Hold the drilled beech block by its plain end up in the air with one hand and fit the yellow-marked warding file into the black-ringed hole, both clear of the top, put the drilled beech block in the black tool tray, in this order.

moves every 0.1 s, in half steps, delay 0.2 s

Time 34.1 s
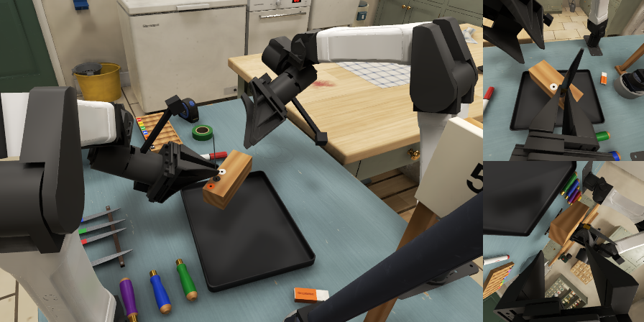C535 R499598396427546449520443420075 L488596374584550519513515402011

R542508481554462507500 L532492505487514509500
R544508480553460505500 L531492503487516509500
R542508481551458506500 L533490502487516509500
R542508481550458504500 L533492502489516509500
R542510481549456505500 L532492500490516510500
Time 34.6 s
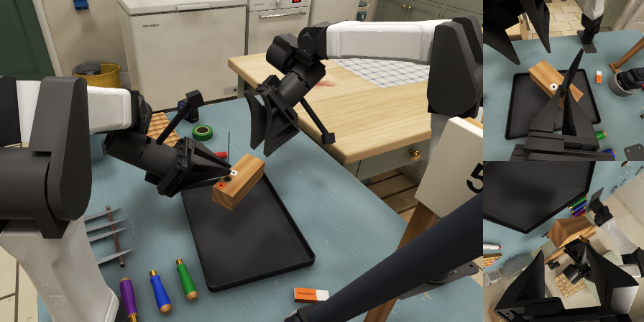C535 R505599393434557451537468413075 L493596374582556509504509401011

R542510481548454503500 L534494499490516510500
R541510484548452503500 L532494500490514510500
R539512483545452503500 L531494499490514510500
R536514482543450504500 L529494498490514510500
R533516482540452503500 L527492499489514509500
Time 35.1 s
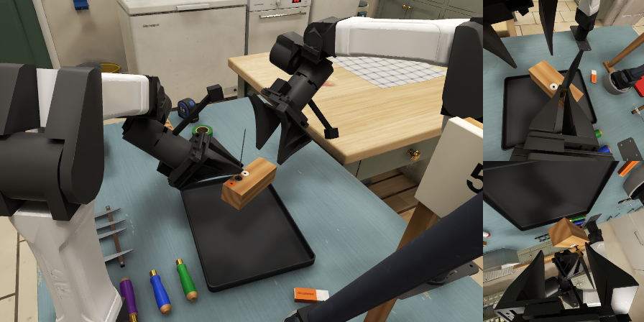C535 R509600391441566453556492418075 L498595374579561498496502400011

R529516482535458501500 L523492501490512508500
R524512485528466501500 L519492501
R519508489521474500500 L512494498495508503500
L510494497
R515502494
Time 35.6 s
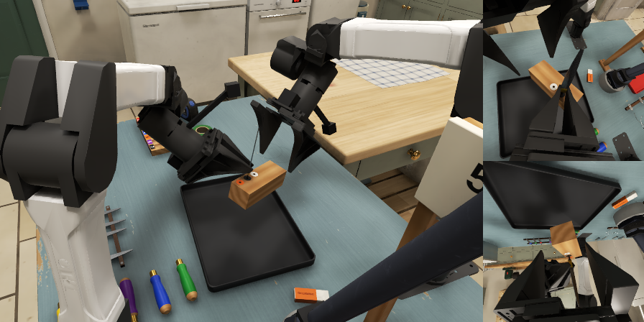C535 R513602389450574455574508433075 L502595374575565490489496401011

L507494501502504499500
hold
hold
R503502489501494506500 L505488502503502496500
R495506487500494512500 L504484500501500493500
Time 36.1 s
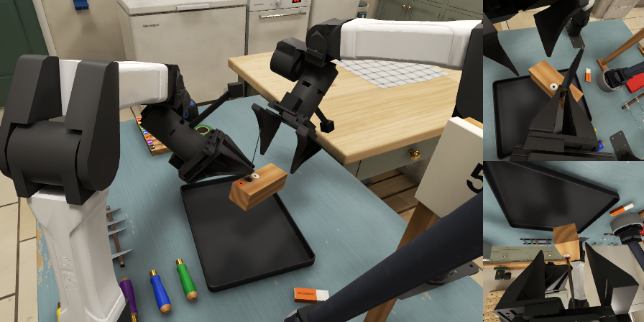C535 R513603389453576455577512438075 L503595374574566487488494401011

R488516479499490514500 L504482500
R480524472497488520500
R471528468
R466528464497492515500
R468522472502496512500
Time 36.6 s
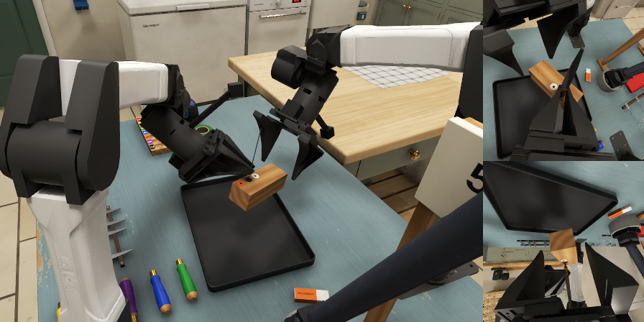C535 R514606387453575453578511439075 L503595374574566487489494401011

R473514485507500508500
R481508495
hold
hold
hold
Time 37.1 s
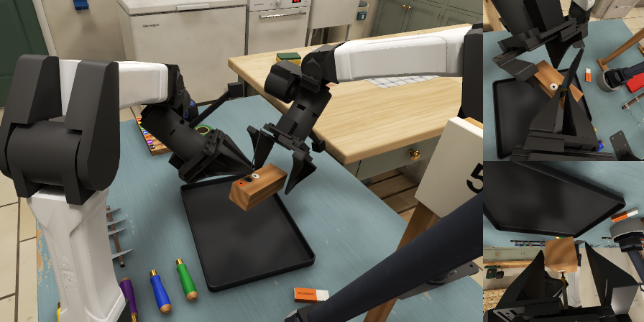C535 R510611383452573452580514441075 L503595374574566487489494401011

hold
R501496497505500502460
R501496497504500500460
R501498497504500500460
R501498497503500501460
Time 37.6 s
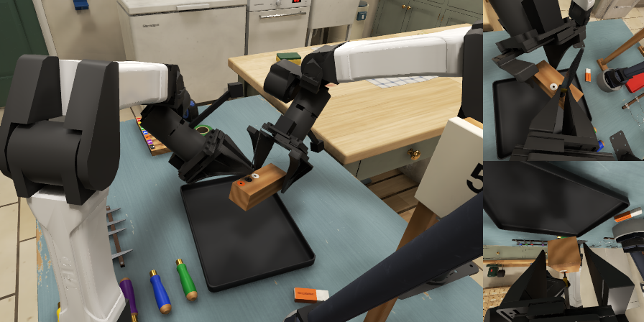C535 R509611384451573452579515441068 L503595374574566487489494401011

R501496497503500501490
R501496497504500503490
R501496497504500503490
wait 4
R494492497502500503500 L503490498500500496523
R489486497499498507500 L499494498502500499500
L487486501504500500500
L470474503510500501500
L449458507518500504500
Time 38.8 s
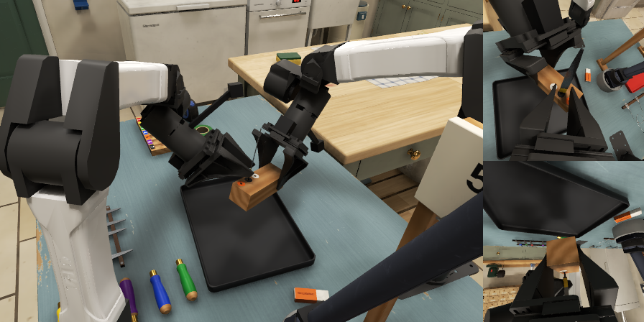C535 R509612384451573453579515441044 L502595374574566487489494401026

R487488498 L429444512525500504500
R483502498500500500500 L411444513536500507500
R476522497503504494500 L402454504545502512500
R463542495505508484500 L396476498552506515500
R455564493507512476500 L392494496556508519500
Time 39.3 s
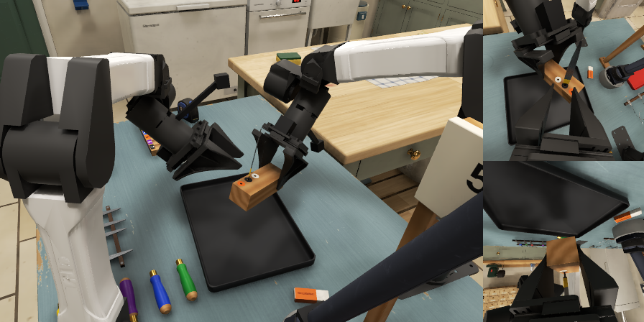C535 R509612384451573453579515441044 L495591377575566493491500400034

R466588492507512471500 L393502497557508521500
R480600493507514471500 L398506497556508522500
R490588499 L413510496548508521500
R497572499504510486500 L434508496540508519500
R498550501 L459506495531510515500
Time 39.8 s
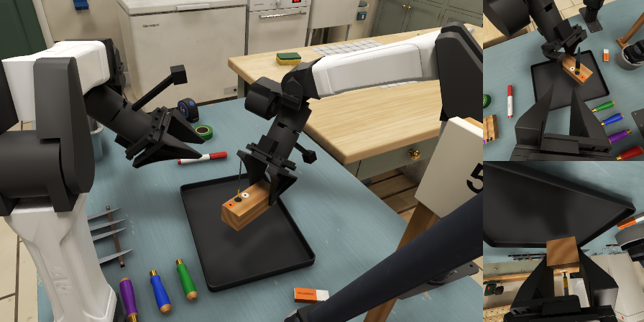C535 R506622381461580454579504439044 L477588378570570513492526404034

R492526502
L487504493514506508500
L492504493
hold
R495508496500502500500
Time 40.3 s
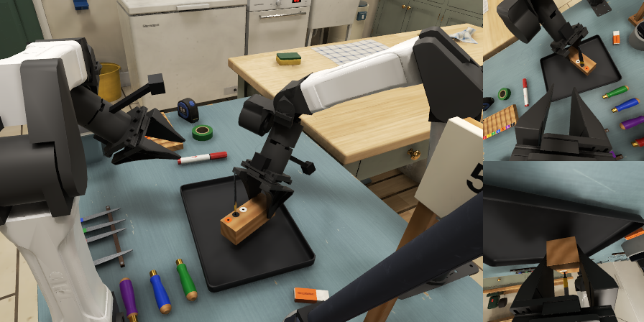C535 R506630381464583457577501436044 L469589379567571522487540409034

hold
hold
R496508497502500503500 L496498497504500503500
R496506500503500505500 L501496497500500500500
R493508499507500508500
R490510499508500510500
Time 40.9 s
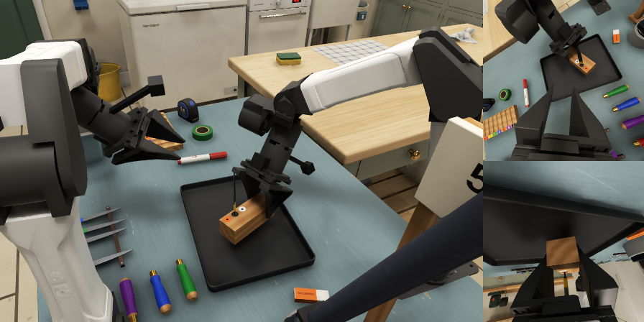C535 R506630382464583458577501436044 L469589378567571522487540409034

R490522499507500508500
R491532496506500506500
R490532499
R488528500
R488524500
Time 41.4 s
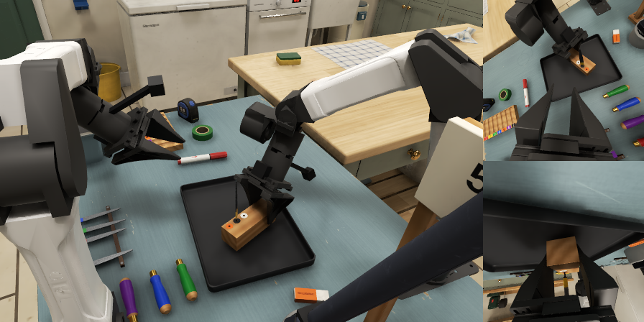C535 R507635381464584459577502436044 L470589378567571522487540409034

R488520500
R493520499502502499500
R501524497500502496500
hold
hold
R499510498501500497525
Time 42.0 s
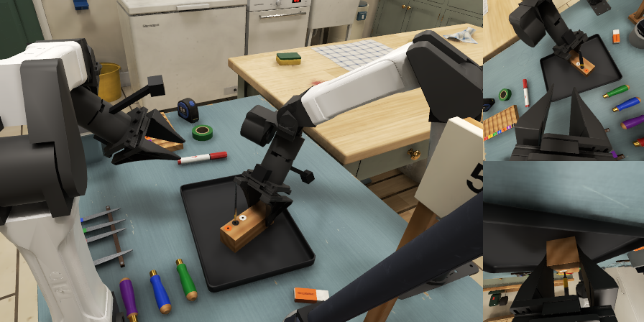C535 R506636382462583460577505436044 L470589378567571522487540409034

R497494502501500502500
R496476509502500503500
R497458515504502507500
R499434519502500508500
R501410518500500509500
R505386522
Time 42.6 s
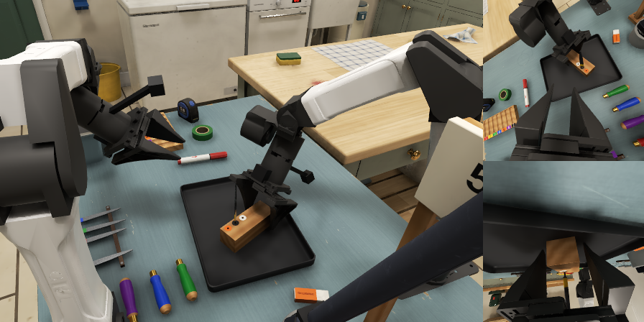C535 R507636382462583460576504436069 L470589378567571522487540409034

R513372523
R525366516
R535368513
R538384506
R537406500
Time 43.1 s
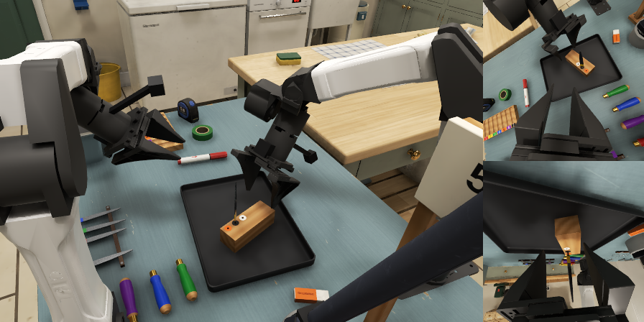C535 R506622387458583463575509435069 L470589378567571522487540409034

R530436492
R524460489
hold
hold
hold
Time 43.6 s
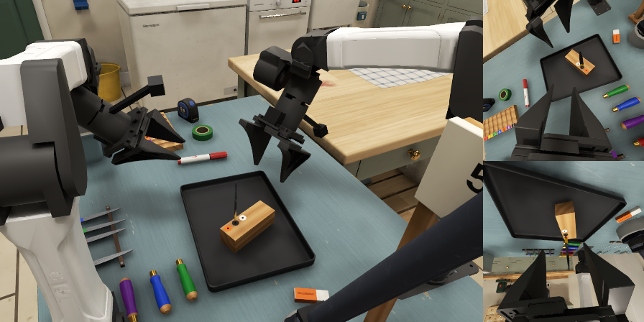C535 R510608389458583462575508435069 L470589378567571522487540409034

hold
hold
hold
hold
hold
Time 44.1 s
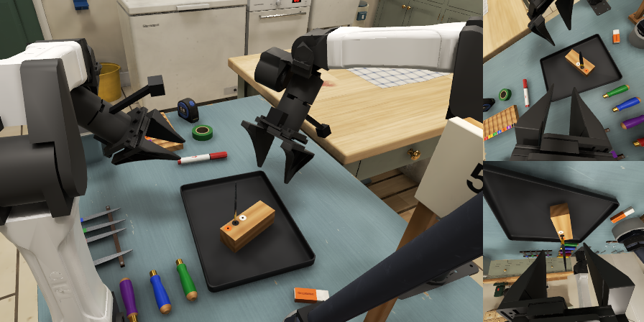C535 R512608387461583461576505435069 L470589378567571522487540409034

hold
hold
hold
hold
hold
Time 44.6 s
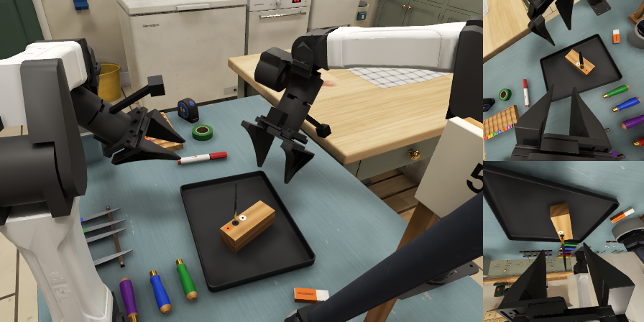C535 R512608387461583461576505435069 L470589378567571522487540409034

done
